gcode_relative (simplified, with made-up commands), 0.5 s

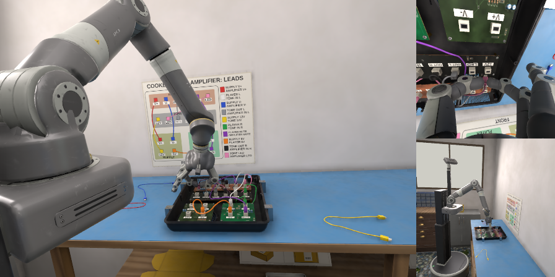R 607 71 69, 18 26 -95, -41 90 17, 4, tips 0 -15 158, 30 95 177, 0 12 160, -30 95 177. Base. Camera -128 -424 437, 85 50 -19, 49 -87 -8

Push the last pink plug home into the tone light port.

G91 G1 X10.2 Y-27.4 Z-3.9 A-3.2 B-1.2 C-0.9 S0.0
M100 (thumb) 0.0 -1.1 0.1
M100 (middle) 0.0 -0.1 -0.2
